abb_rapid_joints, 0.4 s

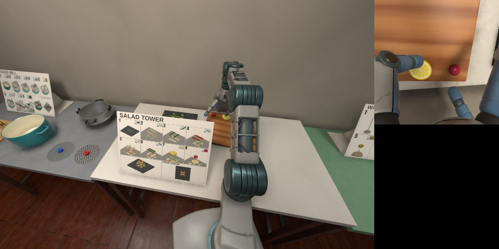R joints 20 -10 42 60 0 78 -33, 698 -144 91, 0 0 -100, 92 40 0, 68, tips 0 -43 157, 124 0 138, 0 44 157, -124 0 138. Torso joints 595. Base. Camera 21 154 669, 70 -8 -71, -12 -99 0
MoveAbsJ [20.4,-10.2,42.2,59.5,-0.3,78.3,-33.4], vmax, fine, tool0;
g_MoveTo 68.1;
Set_thumb [0.0,-43.4,157.1];
Set_index [123.7,0.0,138.0];
Set_middle [0.0,43.7,157.3];
Set_ring [-124.2,0.0,137.9];
Set_torso [594.5];
Set_base [0.0,0.0,0.0];

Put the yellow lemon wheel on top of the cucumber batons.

MoveAbsJ [22.0,-7.3,45.9,57.1,-0.7,77.2,-31.4], vmax, fine, tool0;
Set_thumb [0.0,-44.2,157.2];
Set_index [124.0,0.0,137.7];
Set_middle [0.0,43.8,156.8];
Set_ring [-124.1,0.0,138.0];
